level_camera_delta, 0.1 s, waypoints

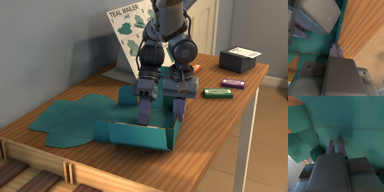R -2 586 1038, -13 82 -56, 18 58 80, 15. L 104 544 992, -1 100 0, 97 1 -23, 4. Base. Camera 1457, 0 43 90, 100 0 0

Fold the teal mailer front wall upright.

R506509498501500499501 L501502499500499502496 B500499500
